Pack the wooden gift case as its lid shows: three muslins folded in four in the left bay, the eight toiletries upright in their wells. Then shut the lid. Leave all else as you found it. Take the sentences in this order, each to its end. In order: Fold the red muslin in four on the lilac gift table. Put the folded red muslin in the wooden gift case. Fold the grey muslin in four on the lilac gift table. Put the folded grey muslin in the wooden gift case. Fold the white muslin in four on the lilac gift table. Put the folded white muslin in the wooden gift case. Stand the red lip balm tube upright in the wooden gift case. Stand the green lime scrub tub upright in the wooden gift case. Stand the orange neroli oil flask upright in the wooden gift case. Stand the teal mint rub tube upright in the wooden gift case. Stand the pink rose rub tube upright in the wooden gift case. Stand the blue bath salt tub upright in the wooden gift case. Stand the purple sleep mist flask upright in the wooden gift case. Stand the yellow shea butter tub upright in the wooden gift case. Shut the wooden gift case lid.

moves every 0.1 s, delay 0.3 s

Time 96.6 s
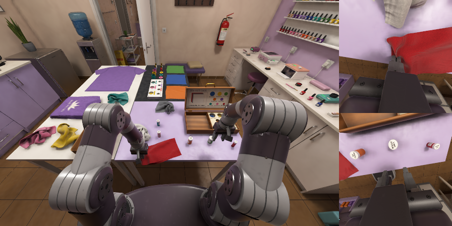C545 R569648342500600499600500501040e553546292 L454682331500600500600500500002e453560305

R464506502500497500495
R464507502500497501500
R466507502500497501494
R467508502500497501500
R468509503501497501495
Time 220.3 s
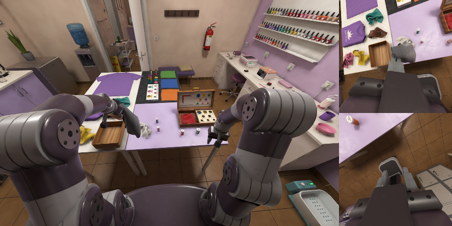C545 R562650337502600505597500476042e551539291 L425616371490579560591532474002e446540276

hold
hold
hold
hold
hold
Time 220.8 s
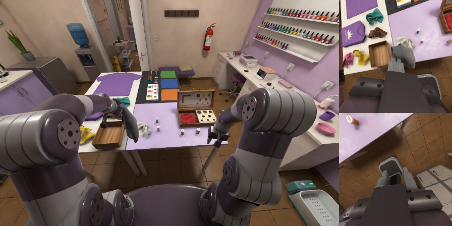C545 R562650337502600505597500476042e551539291 L425616371490579560591532474002e446540275

hold
hold
hold
hold
hold
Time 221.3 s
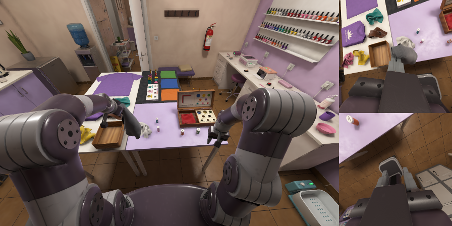C545 R562650337502600505597500476042e551539291 L425616371490579560591532474002e446540275

hold
hold
hold
hold
hold
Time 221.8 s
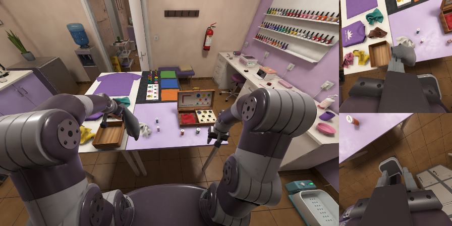C545 R562650337502600505597500476042e551539291 L425616371490579560591532474002e446540275

hold
hold
hold
hold
hold
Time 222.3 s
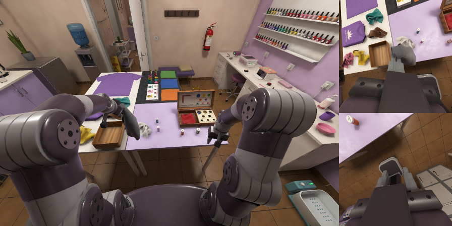C545 R562650337502600505597500476042e551539291 L425616371490579560591532474002e446540275

hold
hold
hold
hold
hold
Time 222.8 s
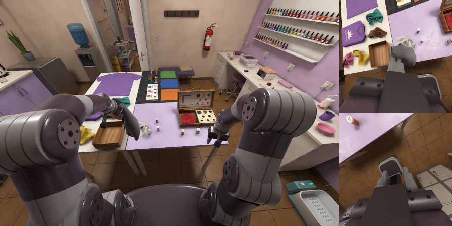C545 R562650337502600505597500476042e551539291 L425616371490579560591532474002e446540275

hold
hold
hold
hold
hold
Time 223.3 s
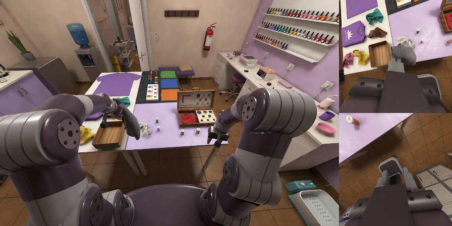C545 R562650337502600505597500476042e551539291 L425616371490579560591532474002e446540275

hold
hold
hold
hold
hold
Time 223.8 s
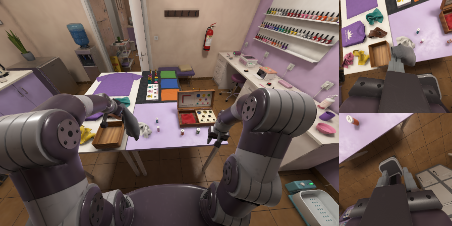C545 R562650337502600505597500476042e551539291 L425616371490579560591532474002e446540275

hold
hold
hold
hold
hold
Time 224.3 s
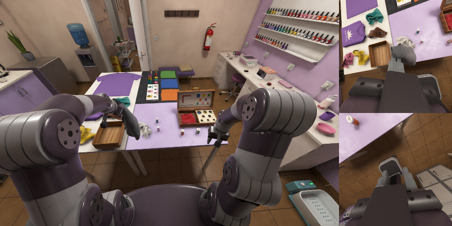C545 R562650337502600505597500476042e551539291 L425616371490579560591532474002e446540275

hold
hold
hold
R498500500501499500500 L502498499500498498500
R496500501501498500500 L504497499500496496500
R494500502502496500500 L507495498500493494500
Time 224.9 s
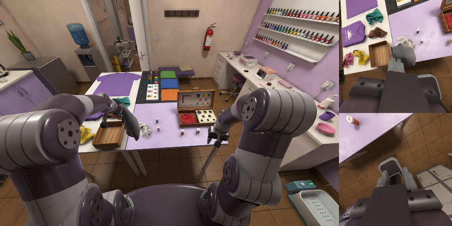C545 R562650337502600505597500476042e551539291 L425616371490579560591532474002e446540275

R491500503503495500500 L509493498501490491500
R489501503503495501500 L510491498501488490500
R489501504503494501500 L511491498500488489500
R489501505503494501500 L512492499500488489500
R488501505504494501500 L512492499501488489500
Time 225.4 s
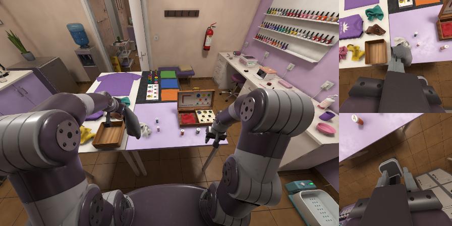C545 R558650339501600509599501483042e550539291 L429613371491580559598519489002e447539274

R489501504504494500500 L512491499501488489500
R489500504504494500503 L512492498500488489500
R489500504503494501500 L511492499500488489500
R489501505503494501500 L511492499501488488500
R488501505504494501500 L512491499501488488500
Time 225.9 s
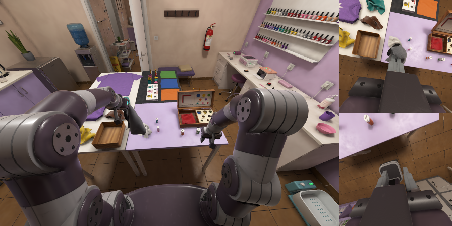C545 R552651342499599516600502495042e548540292 L435609371494581558599498512002e448538273

R488501504504494500500 L512491499501488489500
R489500504503494500500 L511491499500488489500
R489500504503494501500 L511491499500488489500
R489501505504493501500 L512492498501487489500
R489501505504494501500 L512492498501487489500
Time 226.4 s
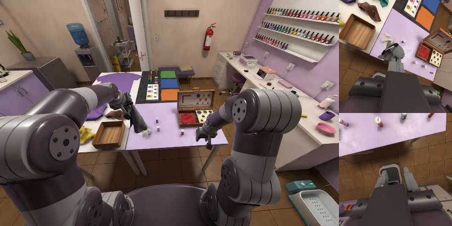C545 R546652346496598521600503508045e546540293 L442604371499581558590475537002e449537271

R489500504503494501500 L512492499500488489500
R488500504503494500500 L511491499500488489500
R488501504504494500500 L511492499501488489500
R488501504504494501500 L511491499501488489500
R488500504503494501500 L512491499501488489500
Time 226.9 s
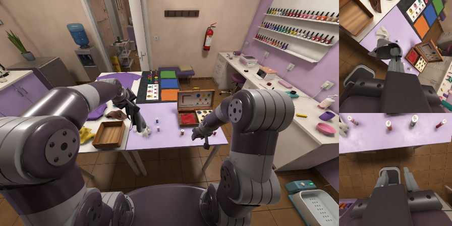C545 R540653348492596526598503519045e545541294 L448601371501581559573459555002e450537270

R489500504503494500500 L512491499501488489500
R489500504503494501500 L511491499501488489500
R488500504504494501500 L511492499500488489500
R488500504504494501500 L512492499500488489500
R488501504503494501500 L511491499501488489500
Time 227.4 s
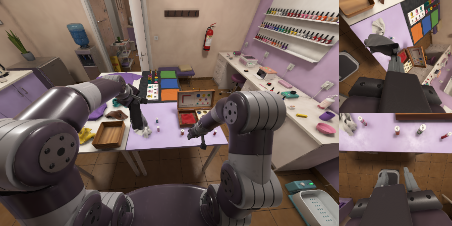C545 R533654351488594531595502530045e543543294 L454596371504579561548445568002e450536268

R489501504503494500500 L511491498501488489500
R489500504503494500503 L511491499501488489500
R489500504503494501500 L511491499501488489500
R489500504503494501500 L511492499500489490500
R492499502503496500500 L508494499500492492500
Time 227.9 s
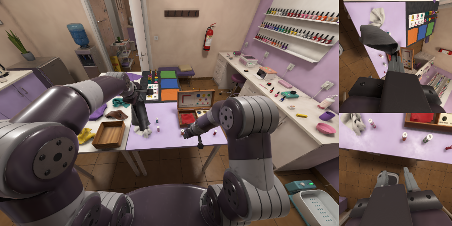C545 R527655354483592535591501541048e541546294 L461592371506578562519438576002e451536267

R495499501502497500500 L505496499501495495500
hold
L500499499500499499500
L500499499
hold
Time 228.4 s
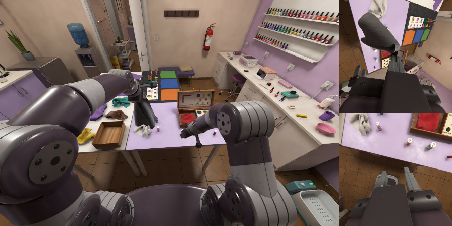C545 R523656356480591537588500548048e541548293 L464589371507576564501436577002e451536266

hold
hold
hold
hold
hold
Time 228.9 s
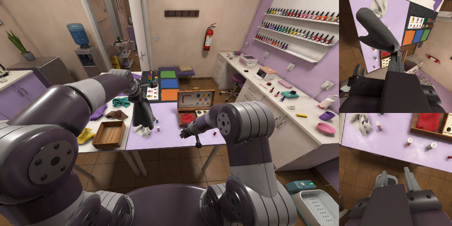C545 R523655356480591537588500548048e541548292 L464589371508577564500436577002e451536266

hold
R501499499
hold
hold
hold
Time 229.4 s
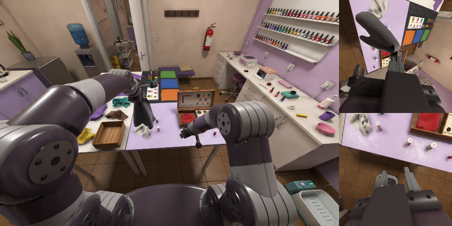C545 R524655356480591537588500548048e541548292 L464589371508577564500436577002e451536266

hold
hold
hold
hold
hold
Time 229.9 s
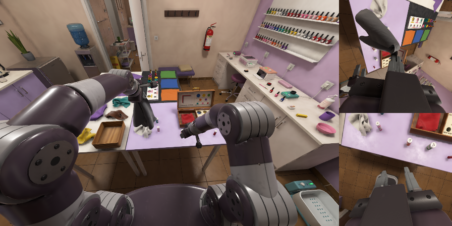C545 R524655356480591537588500548048e541548292 L464589371508577564500436577002e451536266

hold
hold
hold
hold
hold
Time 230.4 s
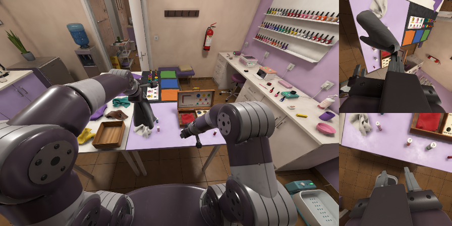C545 R524655356480591537588500548048e541548292 L464589371508577564500436577002e451536266

hold
hold
hold
hold
hold
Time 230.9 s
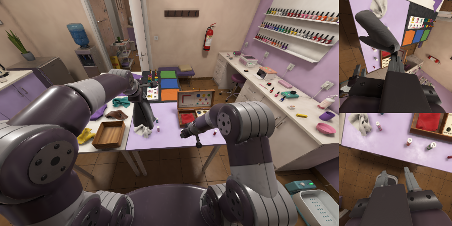C545 R524655356480591537588500548048e541548292 L464589371508577564500436577002e451536266

hold
hold
hold
hold
hold
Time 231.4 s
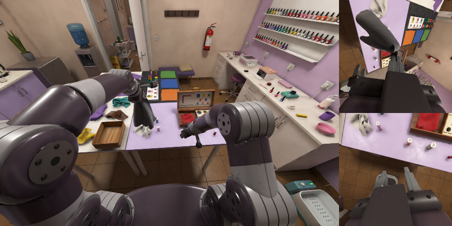C545 R524655356480591537588500548048e541548292 L464589371508577564500436577002e451536266

hold
hold
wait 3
R499499498501499501500 L502500498500502500500
R499498497502498502500 L504501497500505500500
R500498496503496503500 L508503496500508500500
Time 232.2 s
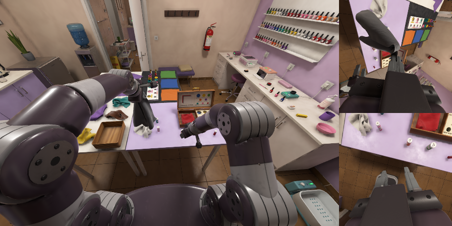C545 R524655356480591537588500548048e541548292 L464589371508577564500436577002e451536266

R500497496503495504500e505505491 L511504495500511500500
R499497496504494504500e505505490 L513505495500512500500e500499500
R499498496505493504500e505506489 L513506495500513500500e500498502
R499497495505493505500e505504493 L513507495500514499500
R499497495504493505500e504500498 L513507495500514499500
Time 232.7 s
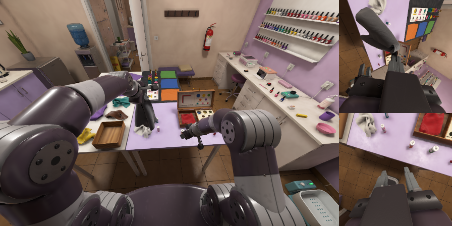C545 R523655354472587540584502554048e543551287 L469592370517577562513436576002e451536266

R498497495504493504500e504499501 L513506495500513500500
R498498496505493504500e504501500 L513506495500513500500e500499502
R499497496505493505500e504501501 L513507494500514500500
R499497495505493505500e505500502 L512506494500514499500
R498497495505493504500e505500503 L512506494500513499500
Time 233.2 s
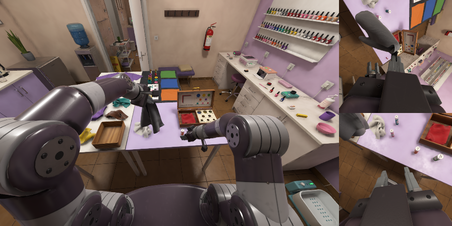C545 R522653352459580543576503565048e545552285 L476596367532577555532436570002e451536268

R498498495504494504500e505500504 L513506494500513500500
R499498494504494505500e506500506 L513506494500514500500
R499497495505493505500e506501508 L513506494500514500500
R499497495505493505500e507502508 L512506494500513500500
R498498494504493505500e507502509 L512507493500513500500
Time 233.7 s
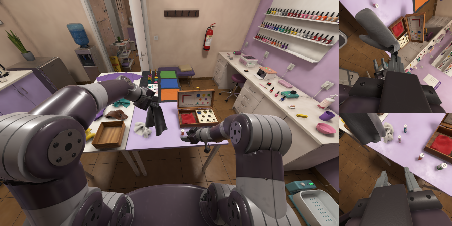C545 R522652350447572544567504574048e548552287 L483599365546577545548436560002e451537272

R498497494504493504500e507502509 L512506493500514499500
R499497495505493504500e508502509 L512505494500514499500
R499497495505494505500e508504509 L511506494500513500500
R499497495504494505500e507505506 L510506494500512500500
R499498496503495503500e505504504 L507504495500509500500
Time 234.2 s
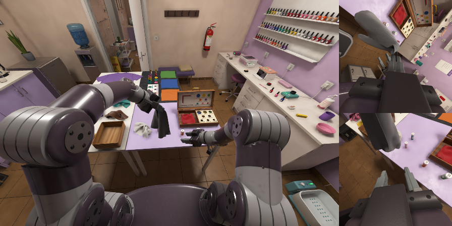C545 R521651348435563543556502583048e552554292 L490604362556577532562436545002e452539278

R499498497502497502500e503502503 L505502496500505500500
hold
L500499498500501500500
hold
hold
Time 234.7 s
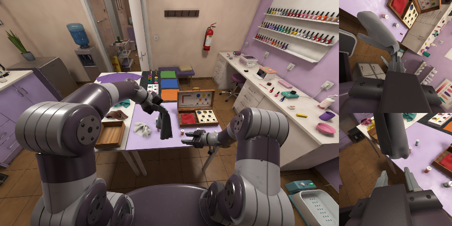C545 R521650346429557541550500587048e554555294 L494606360560577524568436536002e453540281

hold
hold
hold
hold
hold
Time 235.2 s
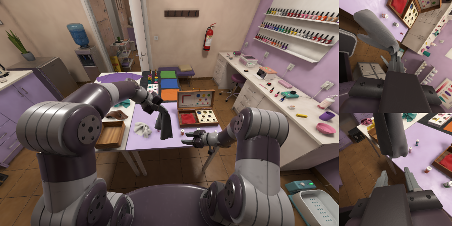C545 R521650346429557541550501587048e554555294 L494606360560577523568436536002e453540282

hold
hold
hold
hold
hold
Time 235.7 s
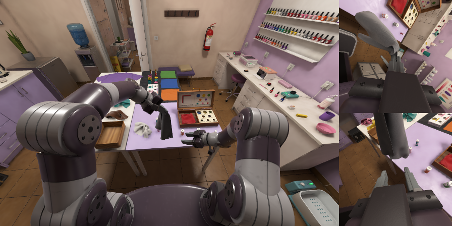C545 R521650346429557541550501587048e554555294 L494606360560577523568436536002e453540282

R496500500
R492500501500500500497
R487501503
R483502505
R482504506
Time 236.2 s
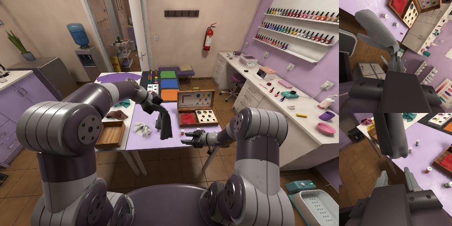C545 R519650347429557540550501587045e553556294 L494606360560577523568436536002e453540282

R482505506500500500497
R482505506
R482506506
R483507507501500500500
R484508507501500500496
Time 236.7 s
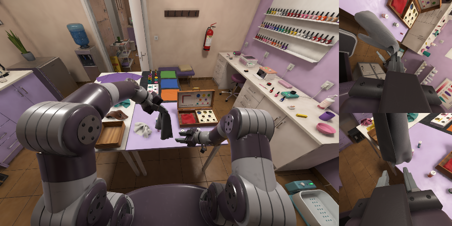C545 R508653351429557540550501587042e548558297 L494606360560577523568436536002e453540281

R485509507
R487510507
R490508505
R494504503
R498502500
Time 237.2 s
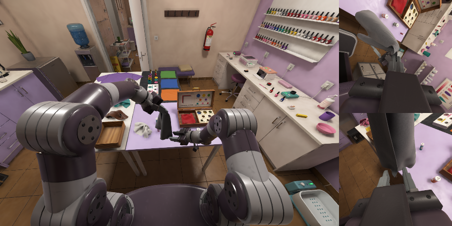C545 R501658355428557540549500587038e544563303 L494606360560577523568436536002e453540281

hold
R500499499
hold
hold
hold
hold
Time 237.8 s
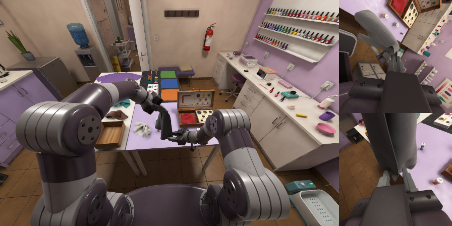C545 R499660356429557541550500587038e543565304 L494606360560577523568436536002e453540281

hold
hold
R500499499500500500497
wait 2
R500499499500500500493
hold
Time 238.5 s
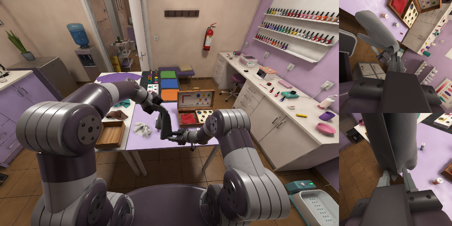C545 R499660356429557541550500587035e543565304 L494606360560577523568436536002e453540281

hold
R500499499500500500492
hold
R500499498500500500492
hold
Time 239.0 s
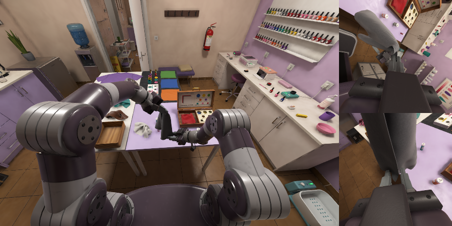C545 R499660356429557540550501587020e543564304 L494606360560577523568436536002e453540281

hold
hold
R500500499500500500494
hold
R500499499500500500505
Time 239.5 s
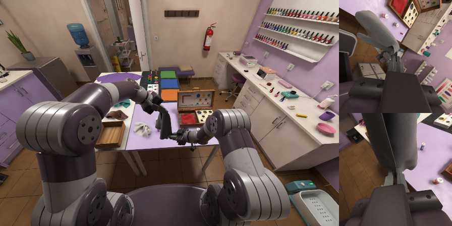C545 R499660356429557540550501587012e543564304 L494606360560577523568436536002e453540281

hold
R500499499501500499495
R500499499501499498500 L500499499499498499500
R500499499500498496500 L499500499498496499500
R501499499501497493500 L499500499497494499500
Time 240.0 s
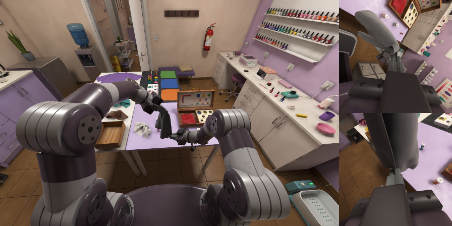C545 R499660356429557541550500587003e543564303 L494606360560577523568436536002e453540281

R502499499501497491500 L498500498496492498500
R502498498501497491500 L497500498496491498500
R503497499501496491500 L497501498496492498500
R504495500502496491500 L496502498496492498500
R504495499501496491500 L495503498495491498500
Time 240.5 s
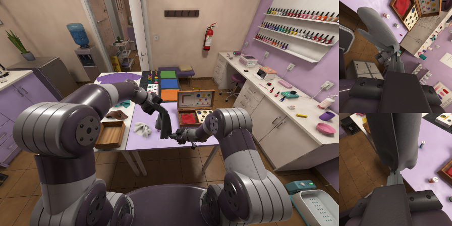C545 R500659356436567538544492589002e541561301 L493607360559576526560437550002e453540280

R504494498501496491500 L495503498495491498500
R504493499501496491500 L495503497496492498500
R505492499501496491500 L494503496496492498500
R505492499502496491500 L493504497495492498500
R505491500502497491500 L493504497495492498500
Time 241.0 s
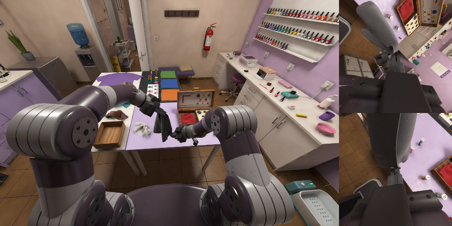C545 R503657356445576535535483592002e540556298 L490609359558576529548440564002e452539279

R506490500501497491500 L492505497496491498500
R507489499501496491500 L491505496496491498500
R507489499501496491500 L491506496495492498500
R507488500501496491500 L491506496495492498500
R507487500501496491500 L490506496496491498500
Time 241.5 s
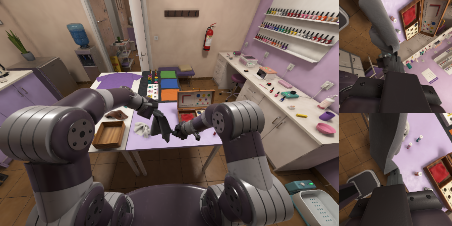C545 R506652356455583534526476594002e539550295 L487611358556576531535443575002e451539277

R507487500501496491500 L490506496496492499500
R508486499501497491500 L489507495495492499500
R508485499502496491500 L488508495495491498500
R508485499502496491500 L488508495496491498500
R508485499501496491500 L488508495496492498500
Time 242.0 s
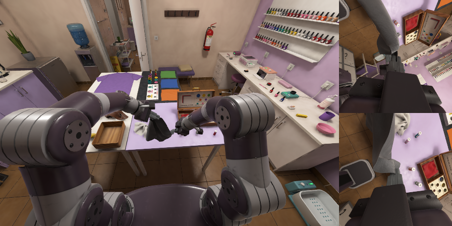C545 R510644356469589533514470594002e538543293 L480616357554577533519450585002e450539276

R509484500501496491500 L488508495495492498500
R510483500501496490500 L488508495495492498500
R510482500501496490500 L487509495496492498500
R509483500501497491500 L487509495496492499500
R508485500501497493500 L489507495496493499500
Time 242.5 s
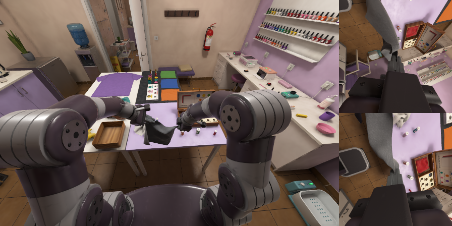C545 R515636357482593533500467594002e539538287 L473621355552578535503458590002e449539276

R506489500501498495500 L493505496497495499500
R504493499501499497500 L496503498499497500500
R502497499500499498500
hold
L500499499500500500500
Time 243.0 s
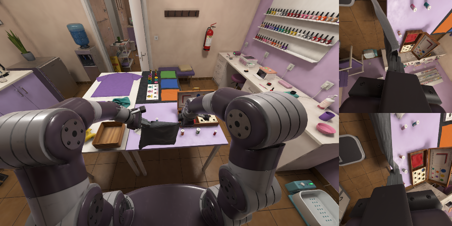C545 R519630357491594534493465594002e539536283 L469624353550579536494462592002e448539276

hold
hold
hold
hold
hold
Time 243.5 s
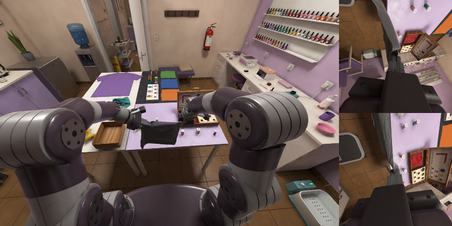C545 R519630357491594533493466594002e539536284 L469624353550579536494462592002e448540276

hold
hold
hold
hold
hold
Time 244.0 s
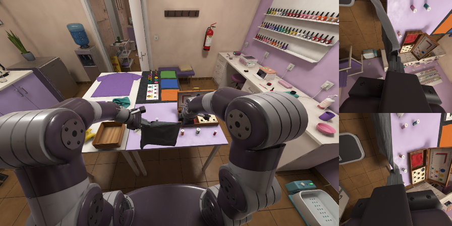C545 R519630357491594533493466594002e539536284 L469624353550579536494462592002e448540276

hold
hold
hold
hold
hold
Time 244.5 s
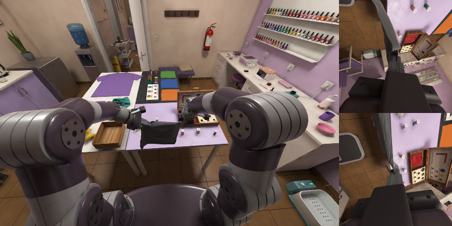C545 R519630357491594533493466594002e539536284 L469624353550579536494462592002e448540276

hold
hold
hold
hold
hold
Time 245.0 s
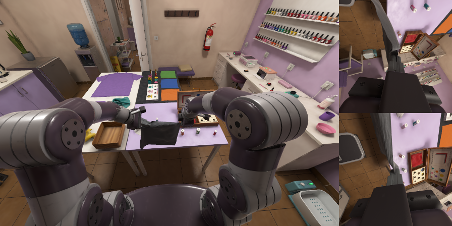C545 R519630357491594533493466594002e539536284 L469624353550579536494462592002e448540276

hold
hold
hold
hold
hold
